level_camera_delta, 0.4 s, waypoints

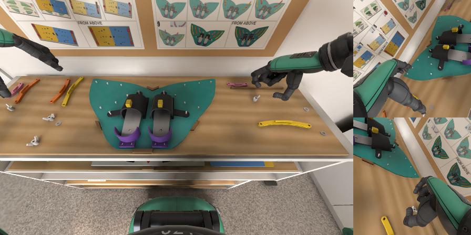R 269 278 289, -1 100 -1, -66 0 75, 24, tips 17 19 107, 16 74 108, 6 44 74, -10 41 66, -21 39 60. L -348 201 258, 0 100 0, -53 0 -85, 96, tips 15 12 123, 21 -106 124, 4 -106 125, -13 -107 122, -28 -104 102. Base. Head 0 43. Camera 391, 0 82 58, 100 0 0

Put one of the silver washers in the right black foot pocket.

R612522507500542499494t500504499i500495500m500500501r500500501 L500500500 E500499
